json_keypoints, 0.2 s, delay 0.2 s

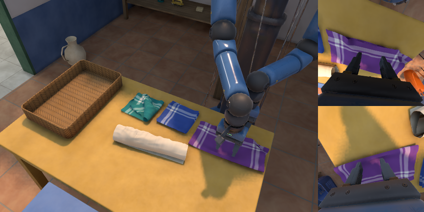R 539 63 56, 4 5 -100, -6 -100 -6, 52. L 433 68 54, 25 -3 -97, -12 99 -6, 54. Base. Camera 1108 68 810, -61 -32 -72, -48 88 2
{"right": {"points": [534.1, 56.1, 175.5, 540.8, 98.3, 57.8, 536.5, 26.8, 53.8]}, "left": {"points": [402.0, 71.1, 170.0, 428.2, 104.6, 51.8, 436.9, 31.2, 56.2]}, "base": [0.0, 0.0, 0.000]}

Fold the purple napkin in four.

{"right": {"points": [537.9, 70.7, 153.1, 536.7, 108.2, 33.1, 539.7, 33.5, 33.0]}, "left": {"points": [404.4, 63.1, 148.3, 432.3, 101.8, 32.1, 435.2, 27.8, 31.8]}, "base": [-0.1, 0.0, 0.000]}
